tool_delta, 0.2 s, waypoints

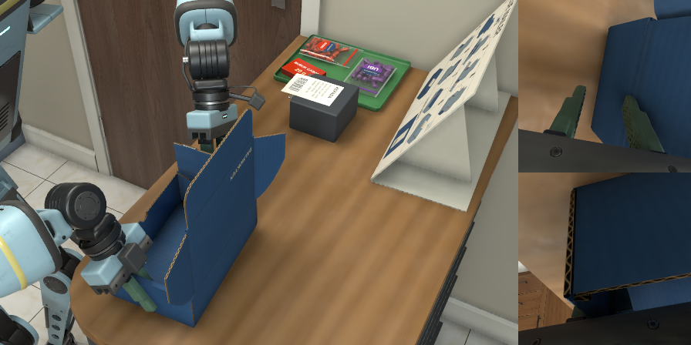R -178 895 662, 47 86 -19, 41 -2 91, 9. L -80 843 910, 5 87 -49, -41 -43 -81, 43. Base. Camera 923, 0 68 73, 100 0 0

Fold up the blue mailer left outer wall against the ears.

R503502505500500499495 L503497500482493505501 B500500500
